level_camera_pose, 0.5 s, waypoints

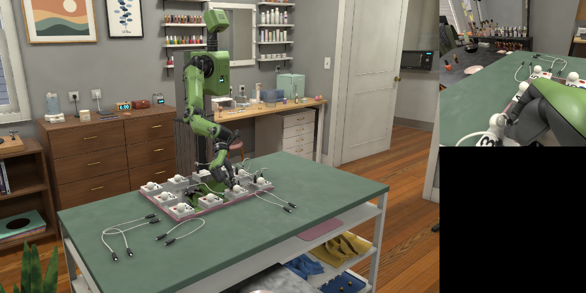R 30 520 1216, 45 81 -36, -63 0 -78, 0, tips 15 36 124, 16 57 125, 7 44 67, -10 40 59. Base. Camera 1415, -1 29 96, 100 2 0
R508630554545581464437500422000t500500500i500500500m500500500r500500500 B500500500

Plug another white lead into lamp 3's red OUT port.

R508631554546581464438500421001t502518494i503482493m500501496r499502497
